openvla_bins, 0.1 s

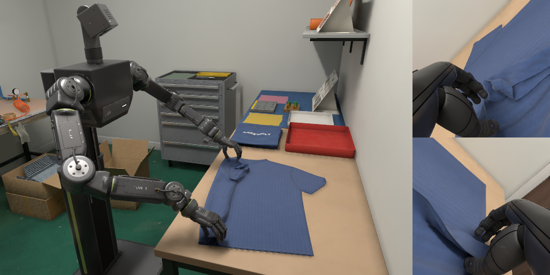R 31 325 1004, 28 92 28, 91 -16 -39, 31, tips 13 18 104, 18 61 105, 3 62 105, -11 62 102, -23 63 92. L 131 103 1474, 25 92 29, -92 14 38, 32, tips 13 -17 105, 18 -61 106, 4 -62 105, -10 -62 102, -23 -64 92. Base. Camera 1496, -2 -93 -37

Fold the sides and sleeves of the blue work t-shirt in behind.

122 127 130 128 128 128 104 128 127 128 128 128 128 128 128 128 128 128 128 128 128 128 128 128 128 128 128 128 102 128 128 128 128 128 128 128 128 128 128 128 128 128 128 128 128 128 128
